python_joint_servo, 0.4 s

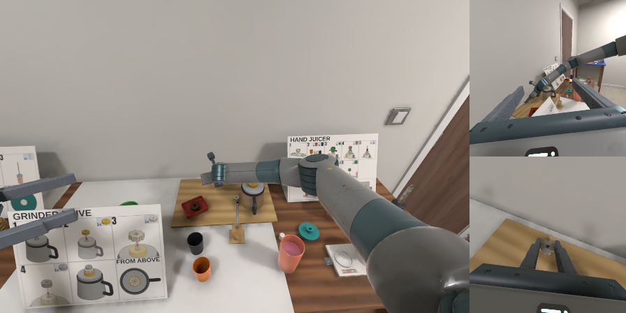R joints 70 25 -96 71 -149 48 74, 861 -183 47, 69 -1 -72, -2 -100 0, 36. L joints 26 23 17 117 -77 90 -29, 541 199 401, 24 -97 -9, -97 -25 7, 128. Torso joints 866. Base. Camera 139 -30 726, 75 -28 -59, -35 -94 0
right.servo_j([1.214, 0.442, -1.677, 1.231, -2.598, 0.840, 1.298])
right.gripper.move(0.036)
left.servo_j([0.447, 0.397, 0.290, 2.050, -1.341, 1.572, -0.501])
left.gripper.move(0.128)
torso.move(0.866)
base.move(0.000, 0.000, 0.000)

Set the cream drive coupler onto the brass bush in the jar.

right.servo_j([1.364, 0.547, -1.673, 1.450, -2.475, 0.966, 1.251])
right.gripper.move(0.026)
left.servo_j([0.446, 0.396, 0.290, 2.051, -1.342, 1.572, -0.502])
